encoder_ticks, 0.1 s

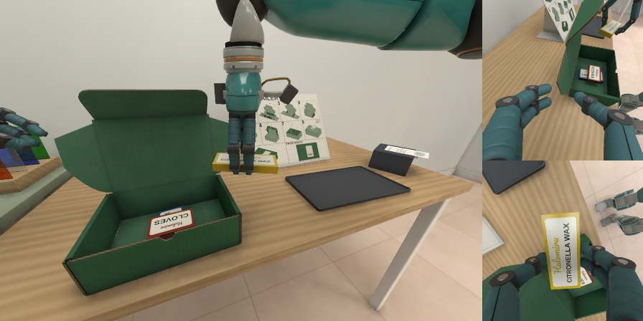R joints 81 49 -60 103 81 -96 -88, 466 -128 941, 5 -3 -100, -91 40 -6, 45, tips 0 -30 145, 12 32 147, -12 32 146. L joints 54 60 -27 80 109 -73 33, 565 232 986, 20 -73 -65, -97 -25 -2, 34, tips 0 26 145, 12 -25 147, -12 -25 147. Torso joints 475. Base. Head -19 24. Camera 195 -30 1062, 87 -30 -40, -33 -95 0
2967,2604,1360,3218,2965,951,1051,45,0,-30,145,12,32,147,-12,32,146,2667,2731,1740,2954,3286,1214,2419,34,0,26,145,12,-25,147,-12,-25,147,475,0,0,2048,1832,2318

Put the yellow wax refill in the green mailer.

2996,2524,1341,3185,2953,951,998,31,0,-23,144,12,24,145,-12,26,145,2667,2731,1741,2954,3286,1214,2418,34,0,26,145,12,-25,147,-12,-25,147,475,0,0,2048,1832,2318
